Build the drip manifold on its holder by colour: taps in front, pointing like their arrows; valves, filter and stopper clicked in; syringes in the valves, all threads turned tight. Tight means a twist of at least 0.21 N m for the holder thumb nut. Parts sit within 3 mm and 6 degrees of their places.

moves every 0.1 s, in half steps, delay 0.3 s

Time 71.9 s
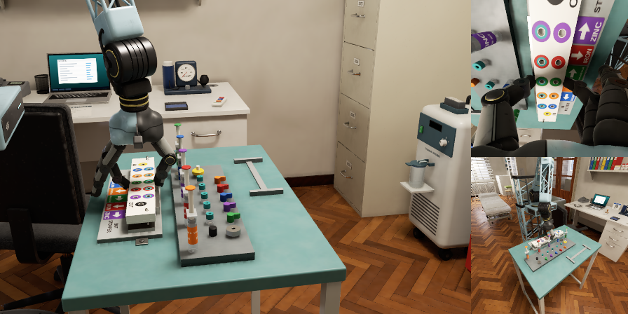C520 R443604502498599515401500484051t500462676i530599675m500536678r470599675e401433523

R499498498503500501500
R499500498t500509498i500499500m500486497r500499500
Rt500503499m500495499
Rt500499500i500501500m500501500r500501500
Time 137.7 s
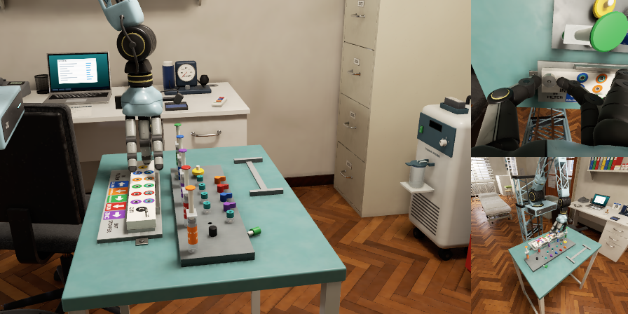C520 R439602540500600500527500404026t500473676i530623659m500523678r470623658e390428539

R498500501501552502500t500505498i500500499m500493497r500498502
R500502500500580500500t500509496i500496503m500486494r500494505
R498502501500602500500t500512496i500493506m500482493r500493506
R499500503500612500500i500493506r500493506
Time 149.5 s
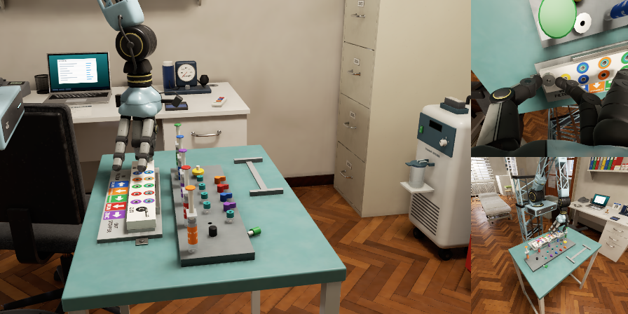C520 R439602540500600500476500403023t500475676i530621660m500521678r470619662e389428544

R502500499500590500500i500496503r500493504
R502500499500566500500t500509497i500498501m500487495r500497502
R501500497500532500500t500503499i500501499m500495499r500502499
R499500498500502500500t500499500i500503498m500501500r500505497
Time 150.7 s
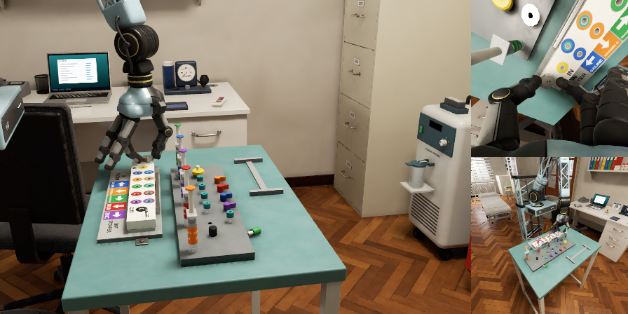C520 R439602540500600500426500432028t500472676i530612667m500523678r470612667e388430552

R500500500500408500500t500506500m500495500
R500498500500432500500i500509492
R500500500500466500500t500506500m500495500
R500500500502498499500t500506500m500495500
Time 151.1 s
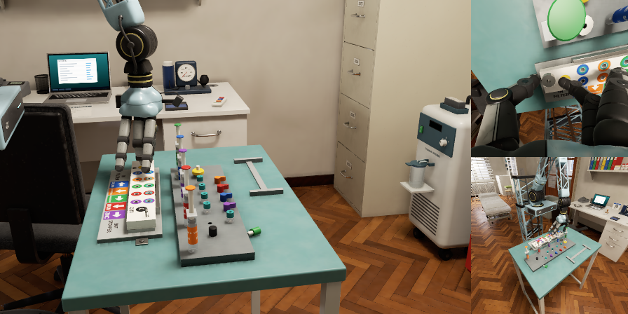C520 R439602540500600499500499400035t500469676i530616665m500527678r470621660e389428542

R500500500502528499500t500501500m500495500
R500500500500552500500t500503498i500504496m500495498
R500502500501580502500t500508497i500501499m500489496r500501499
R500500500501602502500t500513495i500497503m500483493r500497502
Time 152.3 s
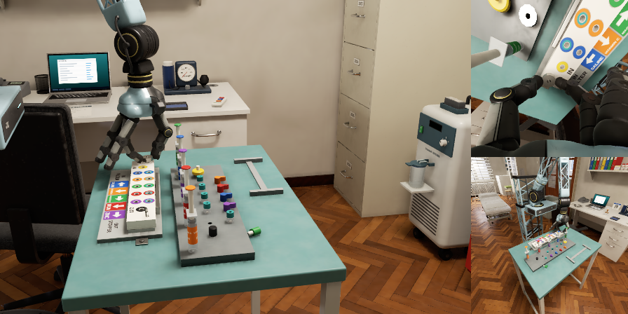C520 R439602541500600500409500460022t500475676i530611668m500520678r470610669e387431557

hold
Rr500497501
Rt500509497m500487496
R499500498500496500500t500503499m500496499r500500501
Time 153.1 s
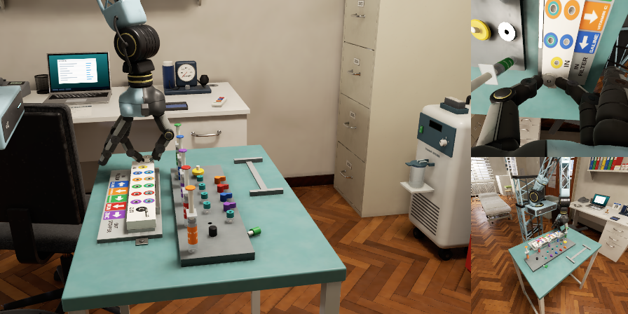C520 R439602541500600500402500480022t500475676i530608670m500521678r470605672e387431559

R499498498500400500500t500497500i500501500m500503500
R499498498500390500500t500495500i500506497m500506500r500505496
R499500498500388500500i500511492
R500500500500388500500t500498500i500512491r500513490
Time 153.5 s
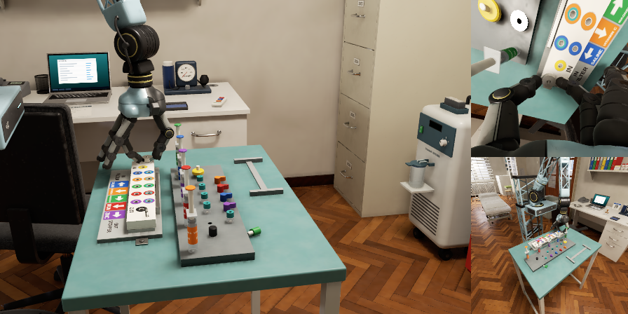C520 R439602540500600500415500448026t500473676i530607670m500522678r470608670e388430554

R502498499500392500500t500503500i500513489m500497500r500517487e508494452
R502498499500408500500t500506500m500495500
R501500497500432500500m500495500
R500500500500466500500t500506500m500495500
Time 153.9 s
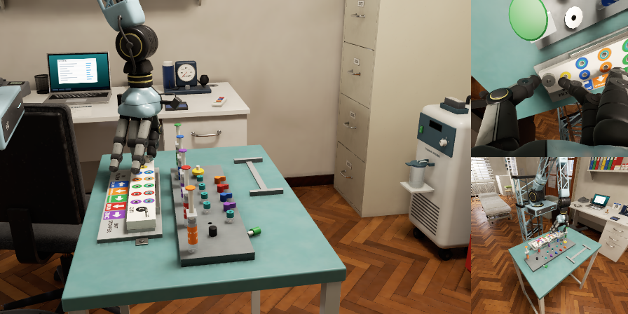C520 R439602540500600500491500400036t500469676i530618663m500528678r470613667e389428542

R498500501502498499500t500501500m500495500
R498500501502528499500m500495500
R499500498500554500500t500504498i500499501m500496498r500499500
R498500501500580500500t500509497i500494505m500490496r500496503
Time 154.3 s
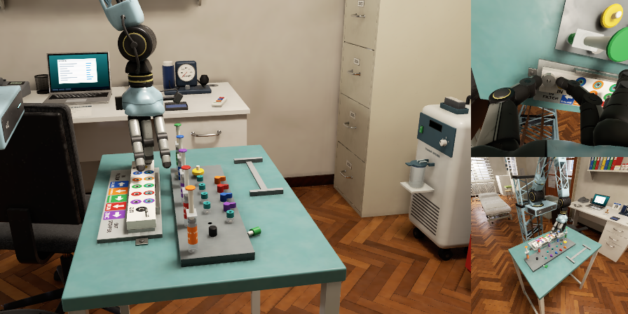C520 R439602540500600499531500405026t500474676i530624657m500523678r470624657e390428539

R499500503500600500500t500514495i500493506m500484493r500493506
R501500502500610500500i500492506m500483493r500492506
R501500502500612500500i500492506r500492506
R500500500500612500500i500492506r500492506
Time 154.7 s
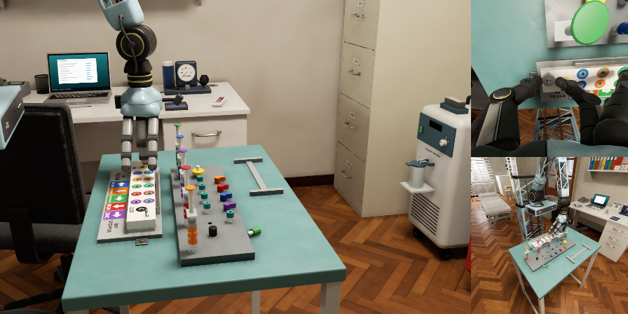C520 R439602540500600500496500400023t500475676i530623658m500521678r470623658e389428542

R502500499500610500500i500492505r500492505
R502500499500590500500i500492505r500492505
R500498500500566500500t500509497i500495503m500487495r500495503
Rt500503499i500502499m500496499r500502499
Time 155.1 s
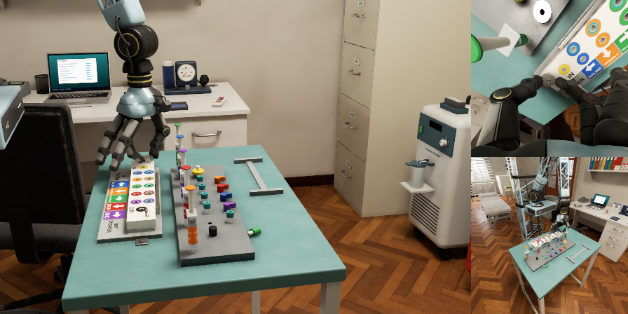C520 R439602541500600500418500443022t500475676i530612667m500520678r470613666e388430555

R499500498500502500500t500499500i500505497m500501500r500505497
R499500498498474501500r500505497
R499500498498450501500t500499500
R499500498500422500500t500499500m500501500e508492459
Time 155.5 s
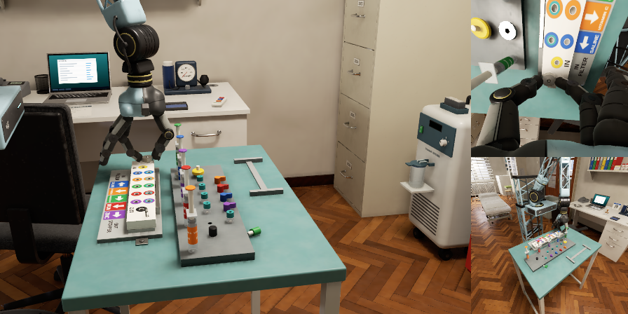C520 R439602541501600500402501480022t500475676i530607670m500521678r470607670e387431559

R499500498500400500500t500497500m500503500
R499498496500390500500t500495500m500505500
R500500500500388500500m500504500
R500500500500388500500t500498500i500505496m500503500r500505497
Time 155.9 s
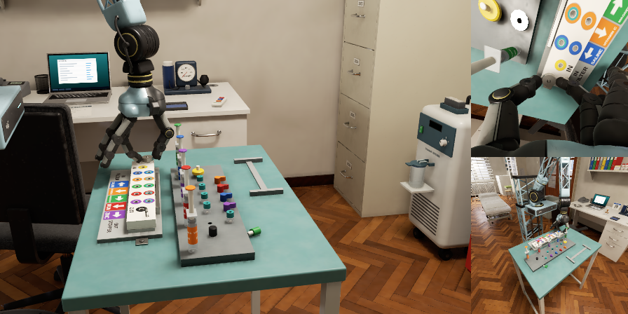C520 R439602540500600500420500440027t500473676i530611667m500523678r470612667e388429552

R501498497500392500500t500503500i500513490m500498500r500513490
R499498498500408500500t500505500m500495500
R502500499500432500500t500505500
R500500500500466500500t500505500m500495500
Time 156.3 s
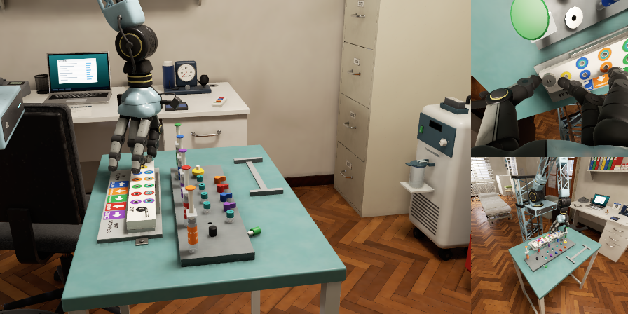C520 R439602540500600500480500402035t500469676i530612666m500527678r470614666e389428545

R500500500500498500500t500505500m500495500
R498500501500528500500t500501500m500499500
R500500500501552502500t500504498i500499501m500493497r500498501
R500500500501580502500t500509497i500494505m500487495r500495505e497502520
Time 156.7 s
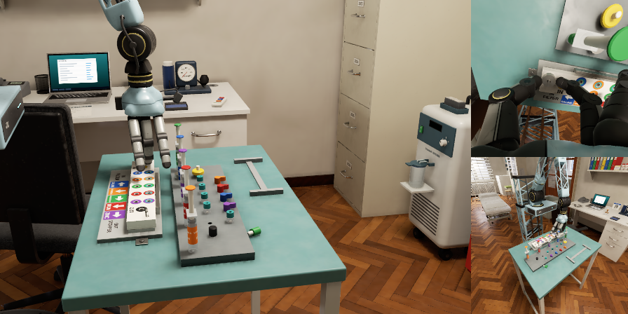C520 R439602540500600500531500405026t500474676i530624658m500522678r470624657e390428540

R500500500500602500500t500512496i500493506m500482493r500493506
R499500503500612500500i500492506r500492506
R501500502500612500500t500513496i500492506r500492506
R503500501500612500500t500512496i500492506r500492506
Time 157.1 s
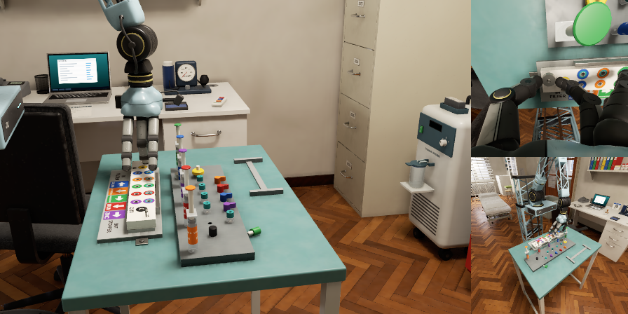C520 R439602540499600500486500401023t500475676i530621660m500521678r470622660e389429544

R500500500500608500500i500492505r500492505
R500500500500590500500i500492505r500492505
R502500499498566501500i500492505r500492505
R499500498498536501500i500492505r500492505
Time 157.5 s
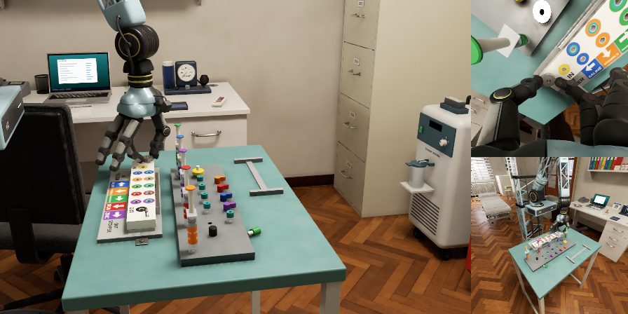C520 R439602541500600500424500435022t500475676i530613666m500520678r470613666e388430552

R499500498i500492504r500492504
hold
hold
R500500500500500500500i500496501r500496502
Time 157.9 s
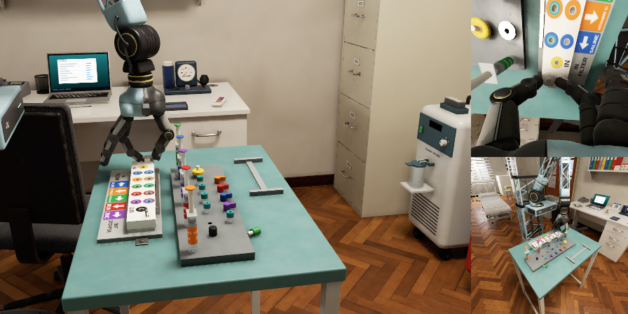C520 R439602541500600500402500482022t500475676i530602673m500520678r470602673e387431559

hold
hold
hold
R500500500500500500500
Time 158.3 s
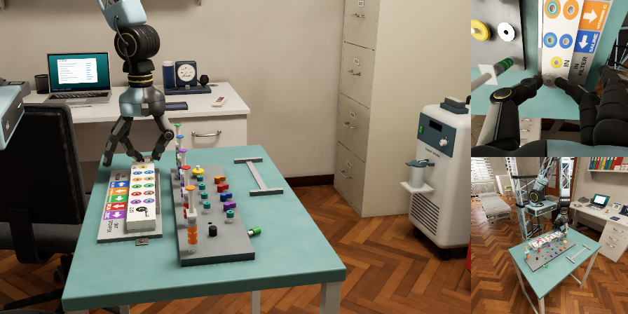C520 R439602541500600500402500483022t500475676i530596676m500520678r470596676e387431559

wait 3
Rt500511496m500484494
R499500498500496500500t500505498m500492497
R499500498500488500500t500499500m500499500
R499500498500470500500m500501500
R499500498500450500500
R499500498500424500500t500499500m500501500
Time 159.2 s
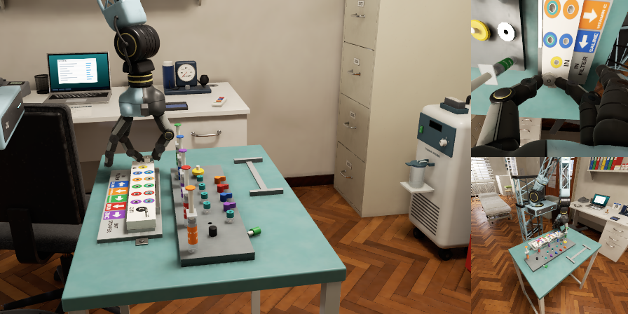C520 R439602541500600500402500480023t500475676i530594676m500521678r470594677e387431558

R499498498500402500500t500499500i500502499m500502500r500502499
R499498498500390500500t500495500i500506498m500506500r500506497
R501500497500388500500i500517491r500517491
R501500497500388500500t500497500i500520489r500517490
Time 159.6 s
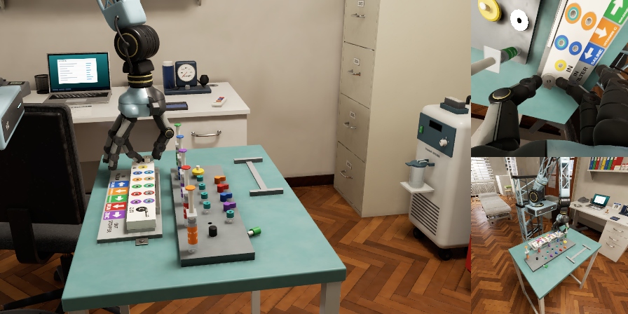C520 R439602541500600500415500448026t500473676i530594676m500522678r470594677e388430554

R499500498500392500500t500503500i500523484m500498500r500523483
R499498498500408500500t500506500i500516488m500495500
R500500500500432500500r500511491
R502500499500466500500t500506500m500495500
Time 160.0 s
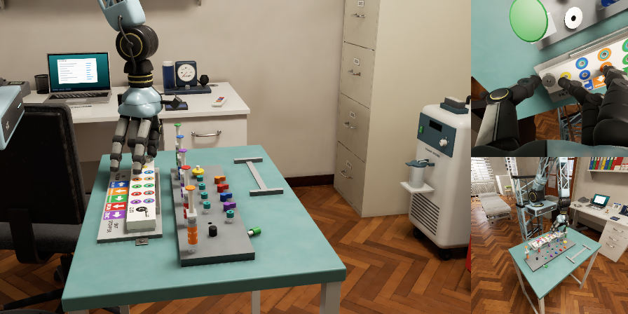C520 R439602540500600500480500402035t500469676i530609669m500528678r470608670e389429545

R500500500502496499500t500506500m500495500
R500500500502528499500t500500499m500495500
R500500500500554500500t500503499m500496499r500500501
R500500500500580500500t500508497i500497503m500490496r500497503e496502525
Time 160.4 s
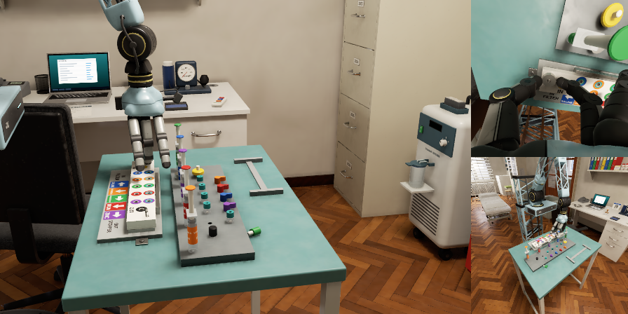C520 R439602540500600500531500405025t500474676i530625657m500522678r470624657e390428540

R499500503500600500500t500513496i500493506m500485494r500493506
R498500501500610500500t500513495i500492507m500483493r500493506
R501500502500612500500t500514495i500492506r500492506
R501500502500612500500i500492506r500492506
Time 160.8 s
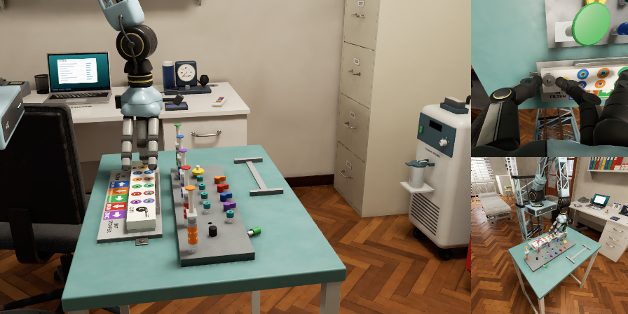C520 R439602540500600500486500401023t500475676i530624658m500521678r470623658e389428545

R500500500501608502500t500512496i500492506m500483494r500492506
R500500500501590502500i500492505r500492505
R500500500500566500500t500509497i500495503m500487495r500495503
R499500498498532501500t500503499i500501499m500495499r500501499
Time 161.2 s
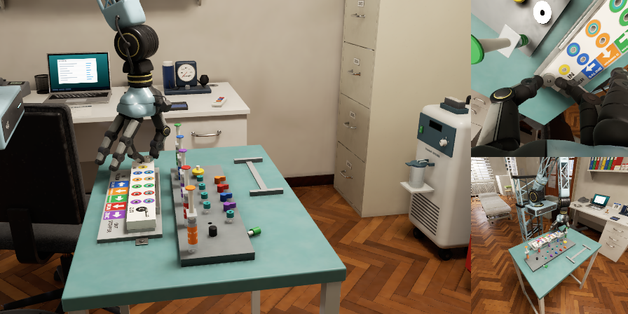C520 R439602541500600500424500435022t500476676i530614665m500521678r470615665e388430552

R499500498498502501500t500499500i500506496m500501500r500506496
R500500500500474500500
R497500499500452500500t500499500r500503498
R497500499500422500500m500501500
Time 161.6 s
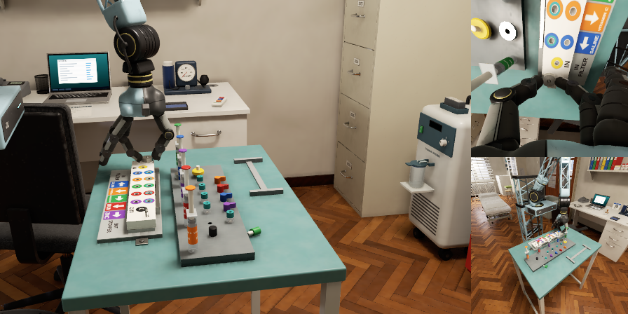C520 R439602541500600500402500480022t500475676i530608670m500521678r470608669e387431559

R499500498500400500500t500497500m500503500e506490449
R499498498500390500500t500495500i500504497m500505500r500504497
R501498497500388500500i500508494m500505500r500508494
R500500500500388500500t500497500i500509493r500509493
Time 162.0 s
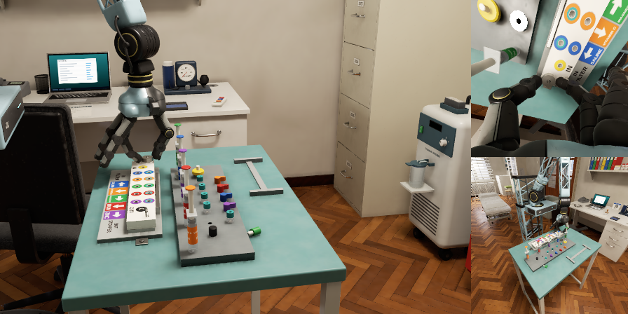C520 R439602541500600500415500448026t500473676i530613667m500522678r470613666e388430555

R502500499500392500500t500503500i500508493m500498500r500508493
R501500497502408499500t500506500m500495500r500505496
R500500500502432499500
R500500500500466500500t500506500m500495500
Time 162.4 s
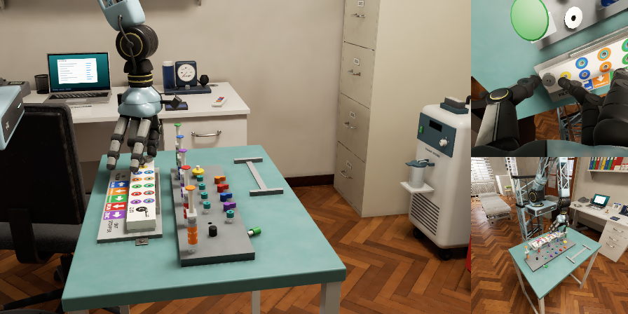C520 R439602540500600499480499402035t500469676i530620661m500527678r470620661e389429545

R500500500500498500500t500506500m500495500
R500500500500528500500t500501500m500495500
R499500498500552500500t500503498m500495498
R498500501500580500500t500508497i500500499m500489496r500496503
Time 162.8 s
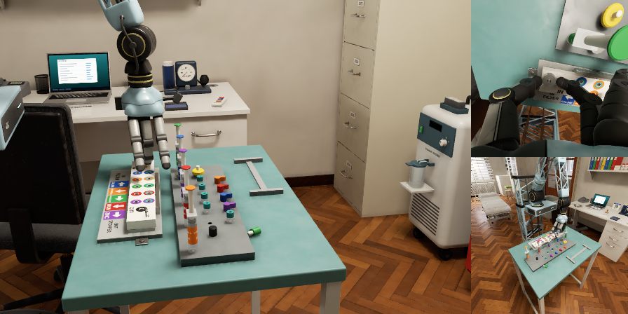C520 R439602540500600500531500405026t500474676i530621660m500523678r470625657e390428539

R499500503500602500500t500513495i500496503m500484493r500492507
R499500503500610500500t500513495i500493505m500483493
R501500502500612500500t500513496i500494504r500492506e495506538
R500498500500612500500i500497502r500492506
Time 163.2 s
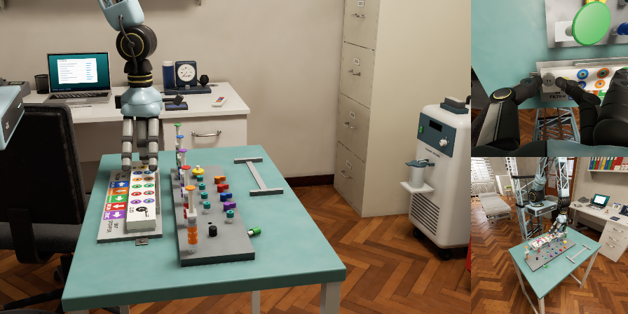C520 R439602540500600500496500400023t500475676i530620661m500521678r470624658e389428543

R500498500500608500500i500499500r500492506
R500500500500590500500r500492505
R500500500500566500500
R500500500500536500500
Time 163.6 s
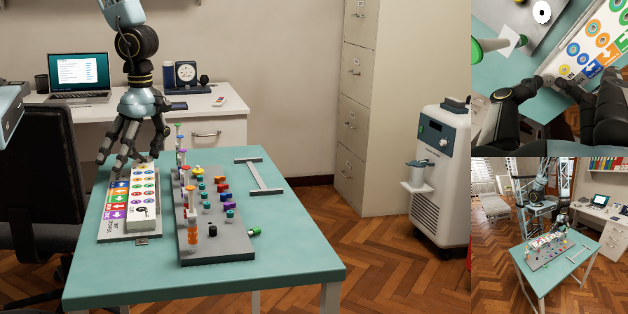C520 R439602540500600500423500436021t500476676i530607671m500520678r470614666e388430552

Ri500505497r500495503
Rr500494503
R499498498
Rt500509497i500502499m500487495r500498501
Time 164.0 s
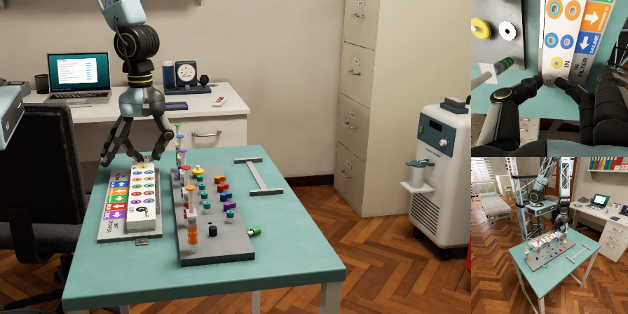C520 R439602541500600500402500481021t500476676i530602674m500520678r470606671e387431558

R499500498500496500500t500503499i500498501m500496499r500502499
R499500498500490500500t500499500i500497502m500501500r500504498
R499498498500474500500
R499500498500452500500t500499500m500501500
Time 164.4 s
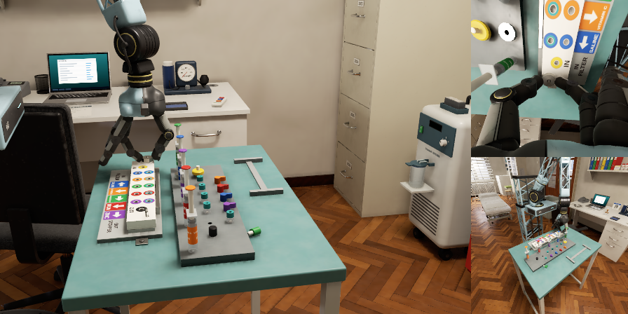C520 R439602541500600500402500481021t500476676i530607671m500520678r470600674e387431558

R499500498500422500500
R500500500500400500500t500498500i500501499m500503500r500502499
R499498498500390500500t500495500i500507495m500506500r500508495
R499500498500388500500i500512492r500514491
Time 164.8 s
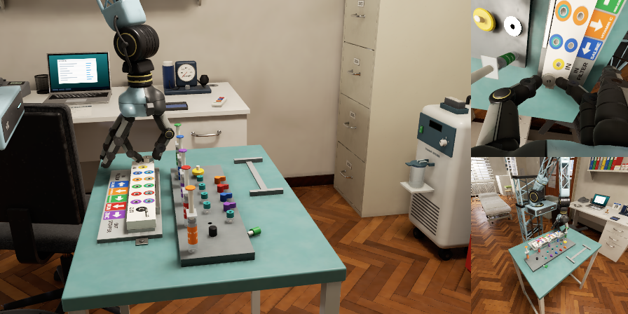C520 R439602540500600500407500462025t500473676i530604673m500522678r470603672e387430556

R499500498500388500500t500497500i500512492r500514490
R500500500500392500500t500504500i500518485m500497500r500514489
R500498500500408500500t500506500m500495500
R502498499500432500500t500506500m500495500
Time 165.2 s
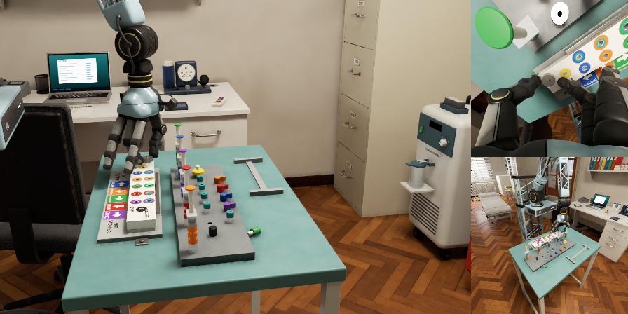C520 R439602540500600500461500408034t500470676i530606671m500527678r470611668e389429547

R502500499500466500500t500506500m500495500
R500500500500498500500t500503500m500495500
R498500501500528500500t500501499m500495500
R497500499500552500500t500505498i500505495m500495498
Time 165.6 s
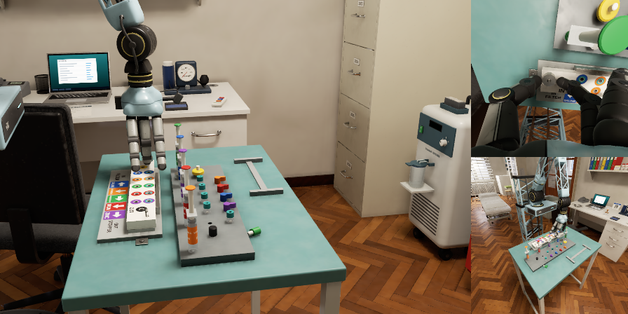C520 R439602540500600500527500404027t500474676i530618662m500524678r470624658e390428540

R500502500500580500500t500509497i500502498m500489496r500497503e498502522
R501502502500602500500t500513496i500498501m500483493r500492506
R500500500500612500500t500513495i500495504m500483493r500491508
R498500501500612500500i500495504r500492506
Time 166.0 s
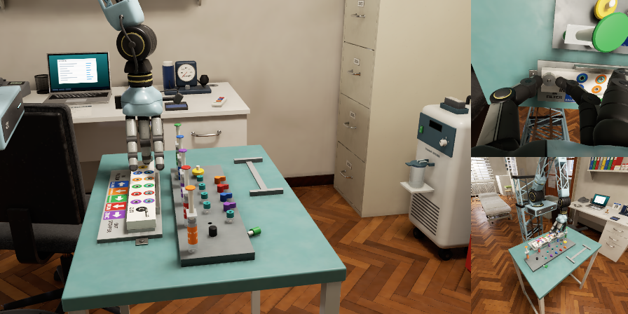C520 R439602540500600500512500401024t500475676i530619662m500521679r470625657e389428542

R500500500500612500500t500512496i500497502r500492506
R500500500500608500500i500497502r500492506
R500500500500590500500r500492505
R500500500500566500500i500497502r500493505
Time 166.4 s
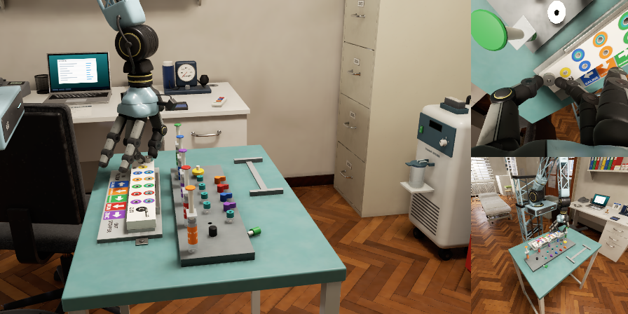C520 R439602541500600500431500428021t500476676i530611668m500520678r470615665e388430552

R500500500500536500500
Rr500496502
Rr500502499
hold
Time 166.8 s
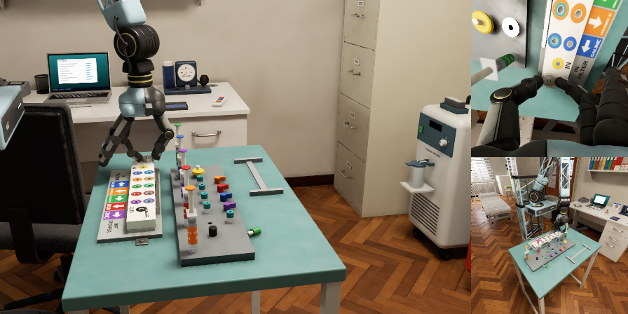C520 R439602541500600500403500476021t500476676i530608670m500520678r470607671e387431558

Rt500509497m500487495r500500499
R499500498500496500500t500503499m500496499r500497502
R499500498500490500500t500499500m500501500r500497502
R499500498498472501500
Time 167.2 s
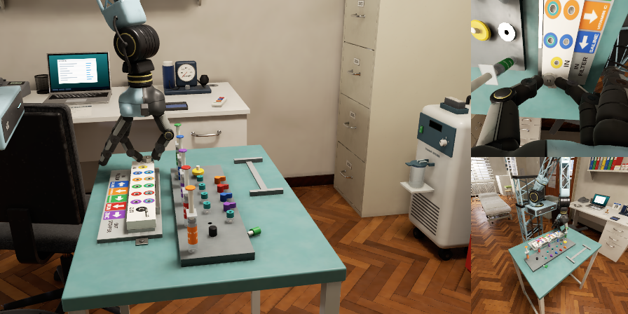C520 R439602541500600500402500481021t500476676i530607671m500520678r470607671e387431559

R499500498498452501500t500499500m500501500
R499500498500424500500
R499500498500400500500t500498500m500503500
R499498498500390500500t500495500i500506496m500506500r500507496
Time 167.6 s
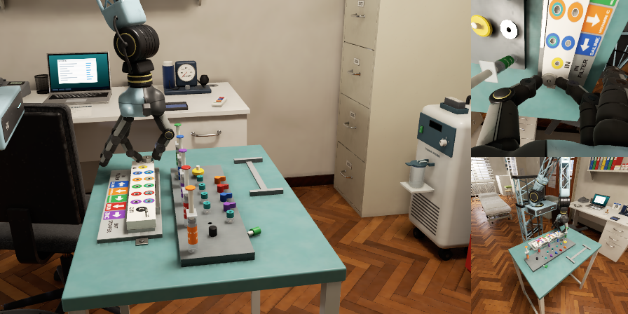C520 R439602541500600500404500472025t500474676i530607671m500522678r470604673e387431558

R500498500500388500500t500495500i500510493r500513491
R499500498500388500500i500513490r500511492
R501500497500392500500t500503500i500513489m500497500r500515487e509494450
R500500500500410500500t500506500m500495500
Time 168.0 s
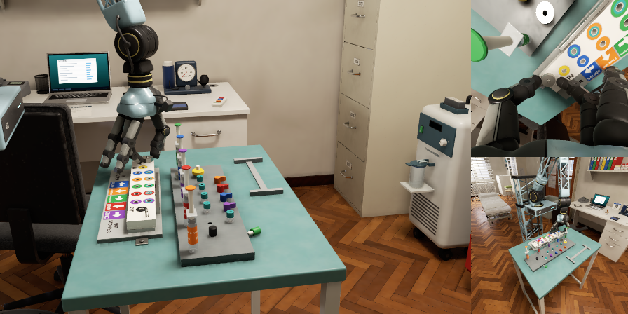C520 R439602540500600500442500418030t500472676i530608670m500525678r470605672e388429550

R502498499500432500500m500495500
R500500500500466500500t500506500m500495500
R500500500500498500500t500506500m500495500
R500500500501528502500t500501500m500495500
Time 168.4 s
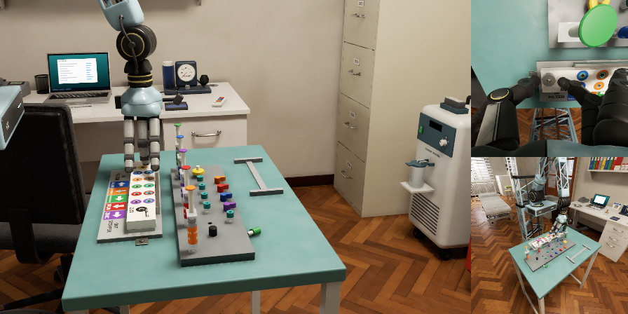C520 R439602540500600500516500401031t500471676i530620661m500525678r470617664e389428541

R500500500501552502500t500503499m500496499
R498502501502580499500t500508497i500501499m500490496r500503497
R498500501500602500500t500512495i500497503m500484493r500499501
R498500501500610500500t500513495i500493506m500483493r500495504
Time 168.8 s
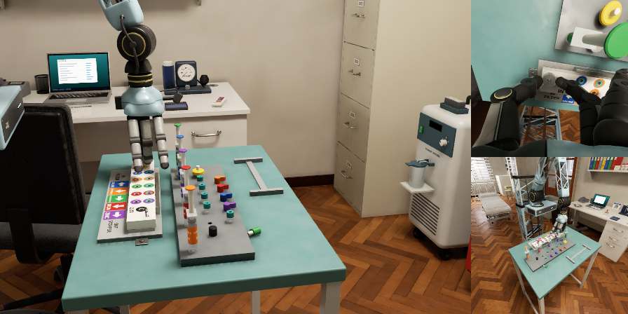C520 R439601540500600500523500403024t500475677i530621660m500522679r470619662e390428540

R499500503500612500500t500513495i500492506m500483493r500494504
R498500501500612500500i500492506r500494504
R500500500500608500500i500494504r500494504
R500500500498590501500i500494504r500492505
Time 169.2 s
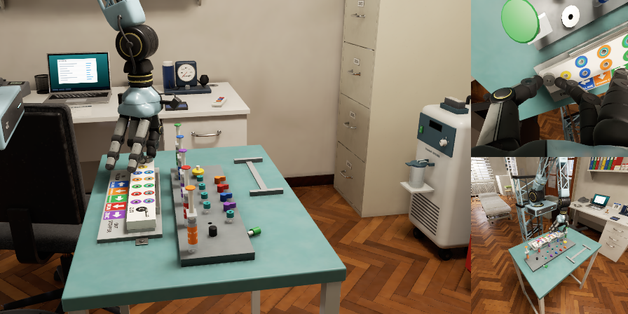C520 R439602540500600500456500410021t500476676i530618663m500520678r470616664e389429547

R500500500498566501500
R500500500500536500500i500495503r500494503
Rt500512496r500495502
Ri500497502r500496502
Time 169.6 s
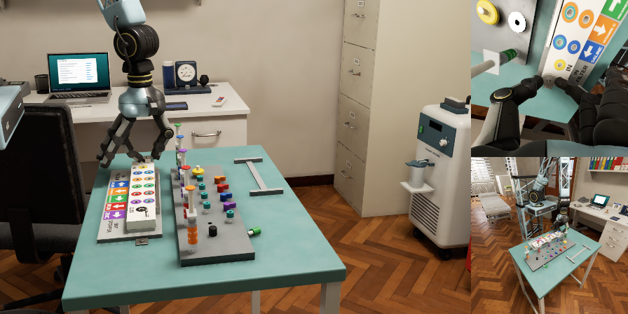C520 R439602541500600500406500466021t500476676i530609669m500520678r470608670e387431557

Ri500497502r500495503
Rt500509497i500498501m500487495r500496502
R500500500500496500500t500503499i500500499m500495499r500499500
R500500500500492500500t500499500i500502499m500501500r500503498
